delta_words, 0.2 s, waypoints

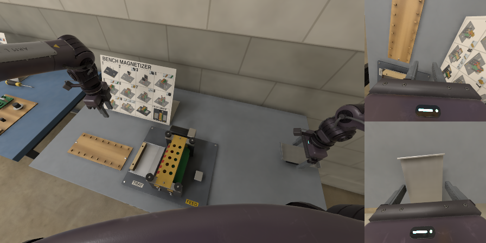R 522 631 272, 0 100 0, 27 0 96, 104. L -330 505 424, 0 100 0, 8 0 100, 36. Base. Camera 1508, 0 81 59, 100 0 0

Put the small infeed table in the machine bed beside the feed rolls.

R up 1 tipaway 0 close 40 L right 0 B500500500
